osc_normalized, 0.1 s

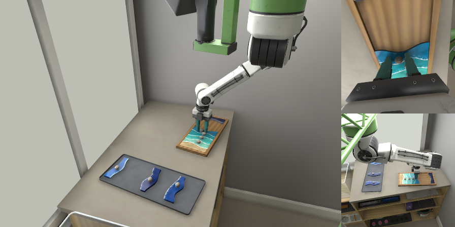R 682 -257 34, 0 1 -100, -99 -13 0, 37. Base. Camera 145 760 802, 51 -70 -50, -82 -57 -4

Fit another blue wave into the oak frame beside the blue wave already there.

[-0.001, 0.014, 0.052, 0.000, -0.013, 0.028, 0.22, 0.000, 0.000, 0.000]
